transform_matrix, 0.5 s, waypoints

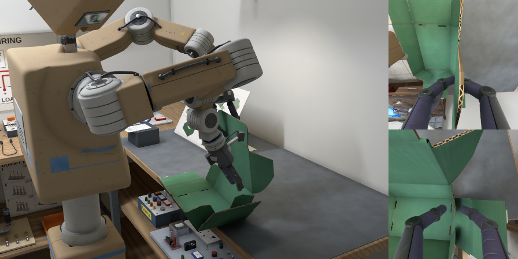R 421 -124 132, 44 2 -90, -8 -100 -6, 25, tips 0 -21 146, 0 21 147. L 482 28 232, 0 -30 -96, 100 -1 0, 0, tips 0 11 144, 0 -2 144. Base. Camera -185 -1086 659, 42 85 -30, 89 -45 -2
right matrix: 0.894 -0.076 0.441 0.421 -0.094 -0.995 0.019 -0.124 0.438 -0.058 -0.897 0.132; gripper: 0.025; thumb: 0.000 -0.021 0.146; index: 0.000 0.021 0.147
left matrix: 0.013 1.000 -0.004 0.482 0.955 -0.013 -0.296 0.028 -0.296 0.000 -0.955 0.232; gripper: 0.000; thumb: 0.000 0.011 0.144; index: 0.000 -0.002 0.144
base: 0.000 0.000 0.000

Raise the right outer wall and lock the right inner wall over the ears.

right matrix: 0.892 -0.073 0.446 0.432 -0.094 -0.995 0.025 -0.120 0.442 -0.064 -0.895 0.092; gripper: 0.026
left matrix: 0.013 1.000 -0.004 0.482 0.955 -0.014 -0.296 0.027 -0.296 0.000 -0.955 0.232; thumb: 0.000 -0.013 0.131; index: 0.000 0.031 0.119
